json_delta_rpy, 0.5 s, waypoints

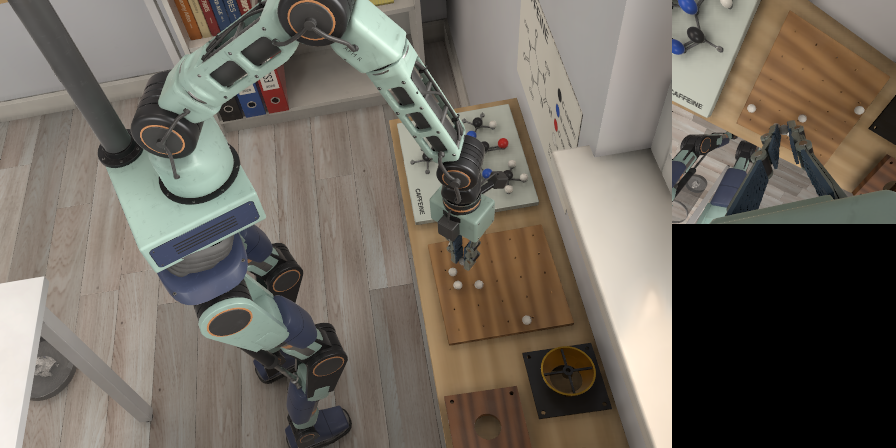R 396 -285 81, 0 0 -100, 40 -92 0, 15. Base. Camera 30 -906 1260, 13 57 -81, 88 -44 -16

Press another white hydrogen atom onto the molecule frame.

{"arm": {"position": {"x": 117.2, "y": 148.4, "z": 0.3}, "rotation": {"roll": 0.2, "pitch": -0.6, "yaw": -9.4}, "grip": 0.00}, "base": {"forward": -0.1, "left": -0.2, "turn_left": 0.0}}
